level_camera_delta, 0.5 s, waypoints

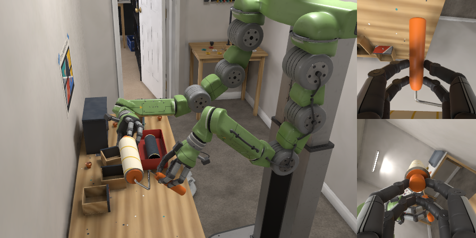R -148 613 973, 24 -1 -97, -47 88 -12, 23, tips 18 -18 147, 18 22 147, -18 4 142, -18 -6 142. L -34 699 884, -60 79 -14, 23 0 -97, 21, tips 18 18 145, 18 -19 146, -18 -19 146, -18 18 146. Base. Camera 938, 1 48 88, 100 -1 0

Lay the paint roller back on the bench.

R502486500522499409485t500523489i500466485m500482490r500517490 L500498500500500500485t500477489i501534482m499536480r501463478 B499500500
